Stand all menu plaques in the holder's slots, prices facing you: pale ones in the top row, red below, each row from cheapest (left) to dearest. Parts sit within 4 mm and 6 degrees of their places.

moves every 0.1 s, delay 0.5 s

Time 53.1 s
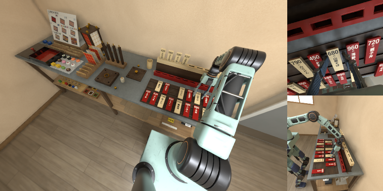C558 R617670357487594468593500462054e585556319

R500483501501500499500
R500468501504500498500
R498463503510500496500
R495465506514499494500
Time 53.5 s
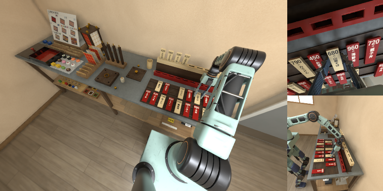C558 R617670357487594468593500462041e585556319

R492467510516499493500
R490468514517499494500
R489467517517498494500
R489467518517498494500
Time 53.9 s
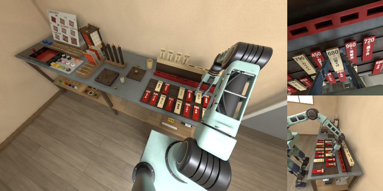C558 R617661357489596473593500462041e582544314

R488468519517499494500
R488469520517499494500
R488470520517499494500
R488470520517500494500
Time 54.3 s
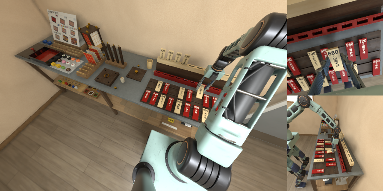C558 R614648361498600495593499464041e576528305

R489471520517500494500
R488472520518500494500
R488475519518501494500
R488476519518501494500
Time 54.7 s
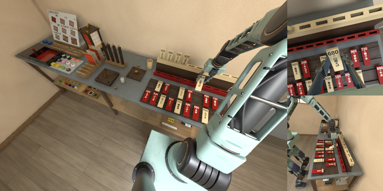C558 R609634369508597521594499465041e568515294

R488480520517501494500
R489484520517501493500
R493489524518502493500
R497493528518502494500
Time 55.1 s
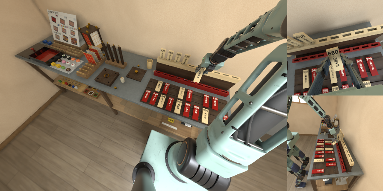C558 R603620379518585549594500465041e560506282

R503497529517501493500
R507500529517501493500
R509504529516501494500
R511507528514501495500
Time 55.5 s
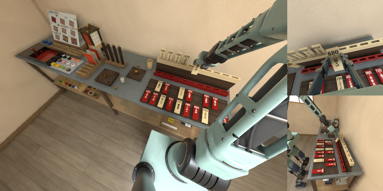C558 R599613387526570566593499464041e557505280

R508509518508501497500
R503508506
R500505500
R500504499
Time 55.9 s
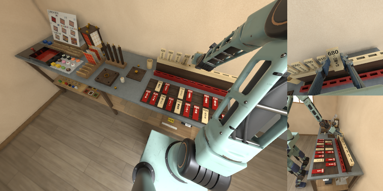C558 R600611399534548581592500461041e560510289

hold
R500502500
hold
R500501500
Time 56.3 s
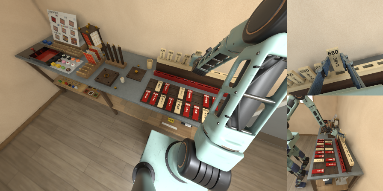C558 R603614407537535586592500460041e564518300

hold
hold
R499501498501501499500
R498502497501502498500
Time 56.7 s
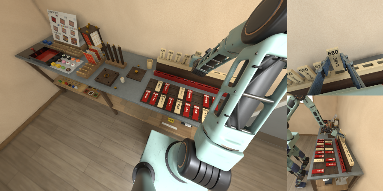C558 R603615407537535586592500460041e564518300

R498504498
R499506499
R500511500
R500516500
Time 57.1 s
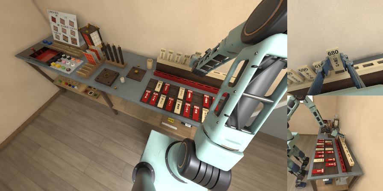C558 R603616407538535586592500460041e564518300

R500520500
R500519500
R500512500
hold
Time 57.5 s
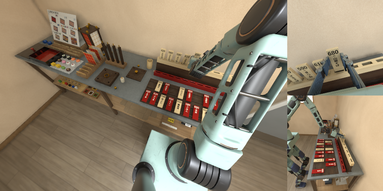C558 R602619406539534585591499458041e563520303

hold
hold
R500501500500500500514
hold
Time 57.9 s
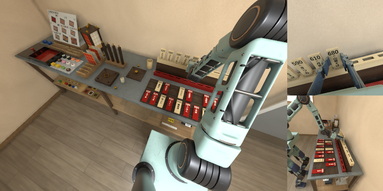C558 R602626406539533586591499459041e565525307

hold
hold
hold
hold
hold
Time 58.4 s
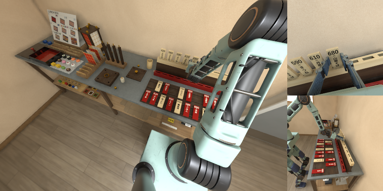C558 R602626406539534586591499459049e565525307

hold
hold
R495498489495499502500
R490497477490498505500
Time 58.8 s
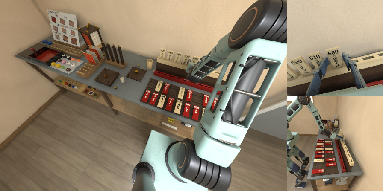C558 R602626406539534586591499459055e565525307

R487494473486497506500
R487496476484495506500
R484497477483494506500
R480496476483494506500
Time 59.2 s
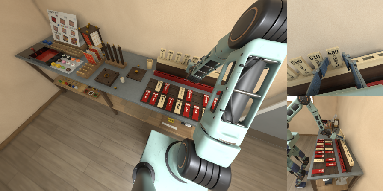C558 R601626404538537585591499459055e565523305

R476495476483493505500
R474496478483493505500
R472498477483494505500
R470499475482494504500
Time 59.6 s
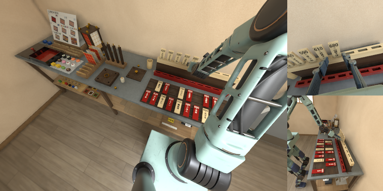C558 R595624393529558576594499465055e561512292

R469504473482495504500
R468510473482497504500
R468519472481499503500
R467524473481501503500
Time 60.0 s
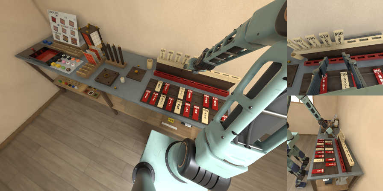C558 R583623383517577561597499475055e556505282

R467527473481503504500
R468528472482504505500
R469527473483505505500
R470527476483505505500
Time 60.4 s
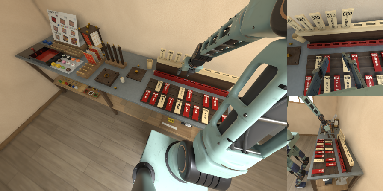C558 R571625372510590542598499480055e550503280

R471528479482505505500
R474527484483506506500
R479527488484506506500
R486527491484506506500
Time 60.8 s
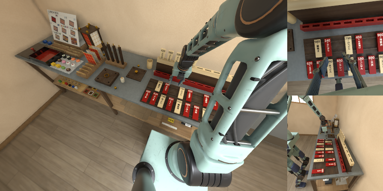C558 R555638359504599512597499475055e543507289

R492527495485505507500
R496525499487504507500
R499515500492502504500
R500505500
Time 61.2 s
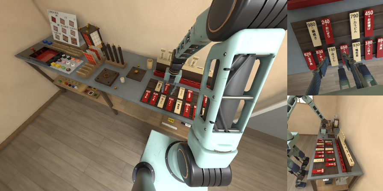C558 R544650351496599486594499467055e542516302

hold
hold
R499510500
R498520499
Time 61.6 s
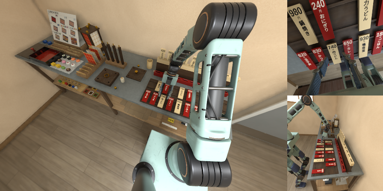C558 R542660350487594468592500462055e545529314

R498524500
R499522500
R500514500
hold
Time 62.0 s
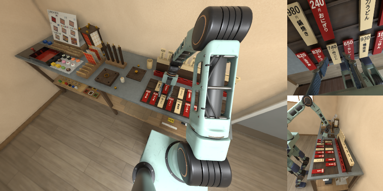C558 R542661350487594468592500462055e546529315

hold
hold
R500500500500499500460
R500500500500499500460
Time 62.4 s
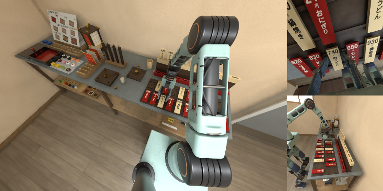C558 R541671349487594468592500462055e546535319

R499500500500500500460
R500500500500500500460
R500500500500500500490
R500500500500500500490
R500497500500500500490
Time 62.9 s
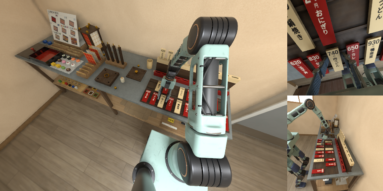C558 R541671350487594468593500462055e546535320

R501483501502500499500
R503468502504500498500
R508463504509500496500
R514465507514501494500
